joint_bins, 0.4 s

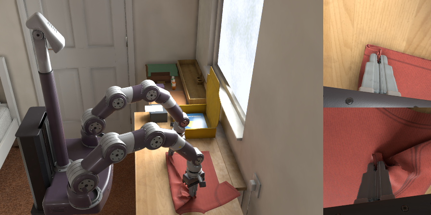R joints -22 53 23 62 0 42 -97, 526 -3 26, 0 0 -100, -88 -47 0, 4. L joints 15 47 26 72 -5 49 -101, 450 310 25, -26 -1 -97, 97 0 -26, 4. Torso joints 743. Base. Camera 297 -1165 1209, 6 86 -51, 100 -7 0

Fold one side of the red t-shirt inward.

128 129 127 126 128 130 129 50 128 130 127 126 128 129 128 52 128 128 128 128
